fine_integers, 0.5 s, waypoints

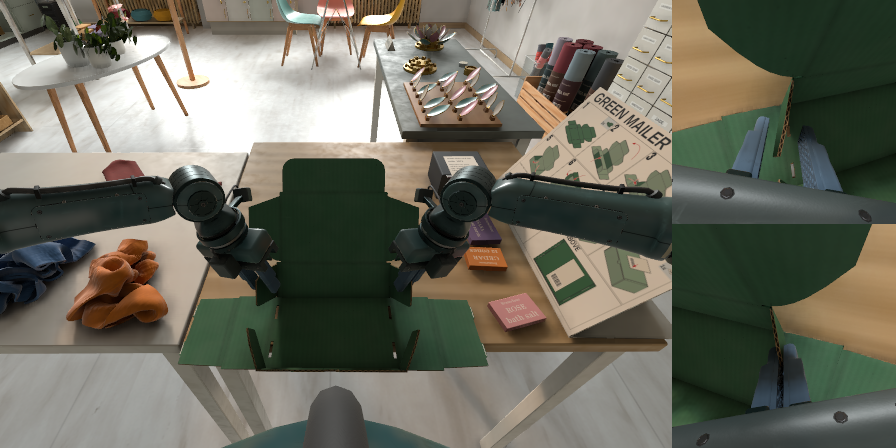R 464 -118 56, 1 28 -96, 36 -90 -26, 2. L 463 125 60, 2 -28 -96, -35 -90 26, 30. Base. Head 0 43. Camera 112 0 528, 73 0 -68, 0 -100 0
46438,-11824,5630,-28134,-5144,-897,235,46266,12546,5953,28166,-5042,1016,3048,0,0,0,-3,7521

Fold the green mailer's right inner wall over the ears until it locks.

46410,-11895,5584,-28194,-5145,-889,3131,46366,12545,5953,28168,-5049,1018,3033,-1,-3,0,0,7520
